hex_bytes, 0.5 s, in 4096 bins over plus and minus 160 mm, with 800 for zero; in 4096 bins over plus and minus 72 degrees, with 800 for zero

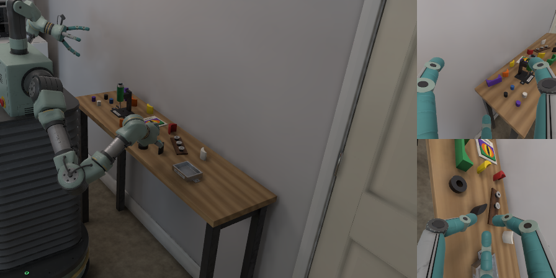R -122 871 1655, 27 56 78, 91 -41 -2, 28, tips 0 -26 145, 17 10 145, -17 10 145. L -585 693 2311, 96 28 -3, 7 -36 -93, 142, tips 0 82 147, 71 -41 147, -71 -41 147. Base. Camera 971, 5 46 89, 99 -11 0

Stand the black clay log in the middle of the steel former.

80E8087F3800800800C2680081E7F9800800800800800800800800800800800800000800800800800800800800800800800800800
